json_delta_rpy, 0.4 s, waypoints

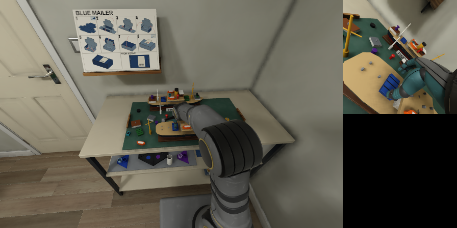R 523 90 97, 0 2 -100, 100 -2 0, 59, tips 12 3 105, 18 75 106, 3 75 105. Base. Head -5 44. Camera 21 152 645, 72 -6 -69, -8 -100 0

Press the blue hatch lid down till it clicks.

{"arm": {"position": {"x": 24.2, "y": -2.1, "z": -7.5}, "rotation": {"roll": -1.3, "pitch": 0.2, "yaw": 0.0}, "thumb": {"thumb_x": 0.1, "thumb_y": -0.1, "thumb_z": 0.0}, "index": {"index_x": 0.0, "index_y": 0.2, "index_z": 0.0}, "middle": {"middle_x": 0.1, "middle_y": 0.2, "middle_z": 0.0}}, "base": {"forward": 0.0, "left": -0.1, "turn_left": 0.0}, "head": {"pan": -0.1, "tilt": 0.0}}
